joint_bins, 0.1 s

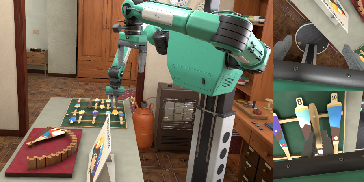R joints 58 113 -116 128 -121 40 152, 151 -531 83, -1 0 -100, -82 57 1, 15. L joints 106 17 -86 99 107 -97 83, 497 -8 461, 0 0 -100, 0 -100 0, 110. Torso joints 752. Base. Camera 1213 806 672, -65 -70 -27, -74 66 7

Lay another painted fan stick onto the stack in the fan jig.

127 122 140 128 135 137 113 0 128 128 128 128 128 128 128 255 128 128 128 128
